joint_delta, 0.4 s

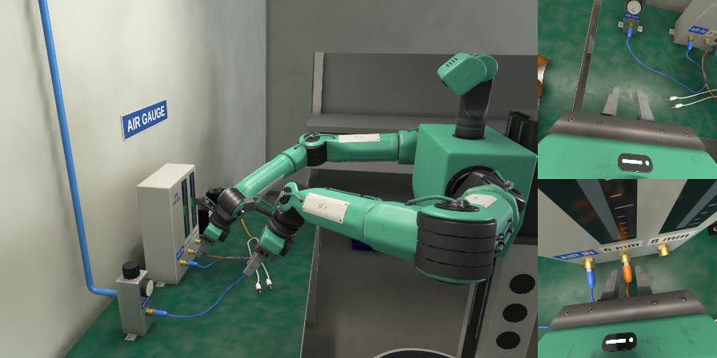R joints 87 6 -107 59 -114 58 68, 816 -4 64, 53 -2 -85, -4 -100 0, 28. L joints 118 62 -121 120 70 -61 -118, 598 305 212, 53 -3 -85, -5 -100 1, 28. Torso joints 572. Camera 455 1135 734, 12 -93 -34, -99 -12 1

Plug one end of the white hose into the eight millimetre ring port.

R509505495515505501503500
